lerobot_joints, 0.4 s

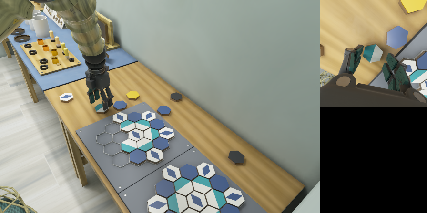R joints 133 19 31 113 -55 -44 42, 674 -101 851, 0 0 -100, 25 -97 0, 64. Torso joints 547. Base. Camera 305 -825 1488, 55 54 -64, 74 -67 6
{"j1.pos": 133.4, "j2.pos": 18.9, "j3.pos": 30.9, "j4.pos": 112.8, "j5.pos": -54.9, "j6.pos": -43.7, "j7.pos": 41.8, "grip.pos": 57, "t1.pos": 546.7, "forward.pos": 0.0, "left.pos": 0.0, "turn_left.pos": 0.0}

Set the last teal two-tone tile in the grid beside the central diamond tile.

{"j1.pos": 133.2, "j2.pos": 18.5, "j3.pos": 30.9, "j4.pos": 112.6, "j5.pos": -54.8, "j6.pos": -43.4, "j7.pos": 42.2, "grip.pos": 57, "t1.pos": 546.7, "forward.pos": 0.0, "left.pos": 0.0, "turn_left.pos": 0.0}
